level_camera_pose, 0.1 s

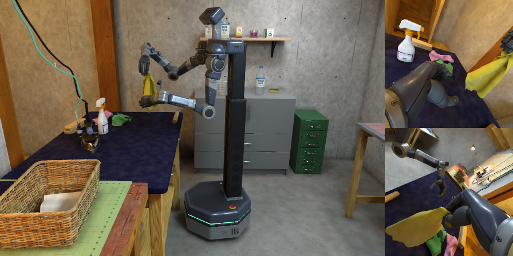R -334 316 2175, -9 96 -25, 16 -23 -96, 0, tips 15 38 125, 22 51 126, 4 50 126, -12 47 121, -27 48 110. L -286 469 1962, 2 43 90, 100 0 -3, 59, tips 15 -10 124, 21 -84 125, 4 -84 125, -13 -85 121, -27 -87 109. Base. Camera 1511, 0 32 95, 100 0 0
R417579794491596475516477404000t500500500i500500500m500500500r500500500l500500500 L429617741502543590600500497059t500500500i500500500m500500500r500500500l500500500 B500500500

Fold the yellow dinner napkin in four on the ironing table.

R417579794486596475528480406000t501518494i498490496m500495498r500501500
